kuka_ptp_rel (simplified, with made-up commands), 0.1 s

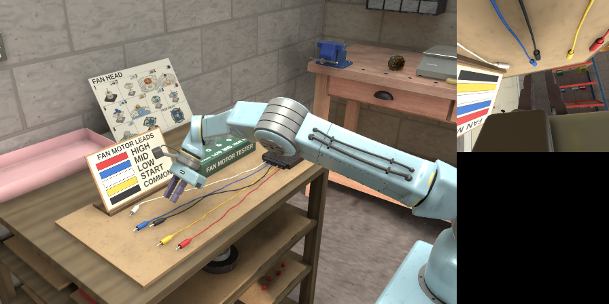R joints -20 70 -41 60 57 92 36, 748 154 880, 9 64 -76, -99 14 -1, 19. Torso joints 518. Base. Camera 18 790 1484, 57 -69 -45, -77 -64 0

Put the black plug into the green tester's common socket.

PTP_REL {A1 -0.37, A2 1.30, A3 0.37, A4 -1.25, A5 0.87, A6 -1.03, A7 0.84}
